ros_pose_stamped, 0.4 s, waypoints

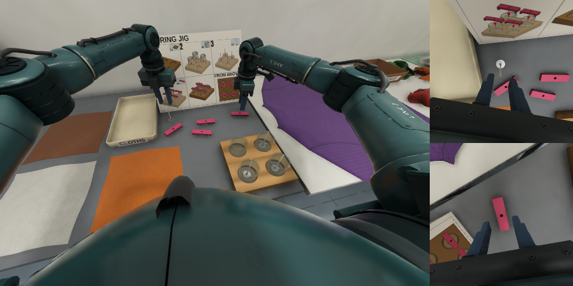R 592 -235 63, -1 0 -100, -98 20 0, 40. L 620 81 105, 0 0 -100, -30 -96 0, 27. Base. Head -12 52. Camera 103 -15 447, 61 -12 -78, -20 -98 0
right_pose: {position: {x: 0.5922, y: -0.2353, z: 0.0625}, orientation: {x: 0.631, y: -0.776, z: -0.001, w: 0.003}}
right_gripper: {position: 0.0401}
left_pose: {position: {x: 0.6202, y: 0.0808, z: 0.1049}, orientation: {x: 0.989, y: -0.149, z: 0.001, w: 0.001}}
left_gripper: {position: 0.0273}
base: {forward: 0.0000, left: 0.0000, turn_left: 0.000}
head: {pan: -0.201, tilt: 0.900}

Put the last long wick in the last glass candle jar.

right_pose: {position: {x: 0.5922, y: -0.2352, z: 0.0627}, orientation: {x: 0.631, y: -0.776, z: -0.001, w: 0.002}}
left_pose: {position: {x: 0.6203, y: 0.0820, z: 0.0752}, orientation: {x: 0.989, y: -0.147, z: 0.003, w: -0.003}}
left_gripper: {position: 0.0213}
head: {pan: -0.199, tilt: 0.899}
